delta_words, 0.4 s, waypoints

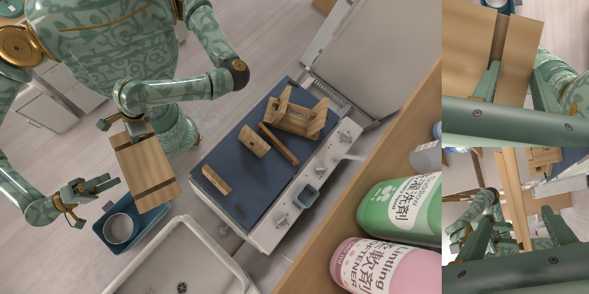R -296 689 95, 89 0 46, 0 100 0, 70. L -246 671 244, -31 94 -14, -46 -2 89, 42. Base. Camera 1776, 7 95 29, 100 -7 0

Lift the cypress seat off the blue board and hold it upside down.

R up 1 L up 1 tipnear 1 close 10 B500500500
